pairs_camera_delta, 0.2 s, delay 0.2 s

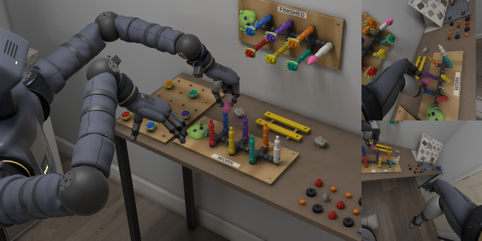R -57 36 1466, 7 81 58, 100 -9 0, 96, tips 15 -12 123, 21 106 124, 4 106 125, -13 107 122, -28 104 102. L 140 -53 1824, 6 81 59, -100 8 -1, 6, tips 15 -32 124, 15 -61 126, 6 -45 63, -10 -42 56, -22 -41 51. Base. Camera 1205, -7 -81 -58

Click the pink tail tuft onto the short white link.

R: position x=+0 y=+0 z=+0 rotation rx=+0.1 ry=+0.0 rz=+0.0 | L: position x=+74 y=+34 z=-52 rotation rx=-0.1 ry=+0.2 rz=-0.2 grip=-6 thumb thumb_x=+2 thumb_y=-20 thumb_z=-7 index index_x=+3 index_y=+19 index_z=-8 middle middle_x=+0 middle_y=+0 middle_z=+0 ring ring_x=+0 ring_y=+1 ring_z=+0 little little_x=+0 little_y=+0 little_z=+0 | base forward=+0 left=+0 turn_left=+0.0
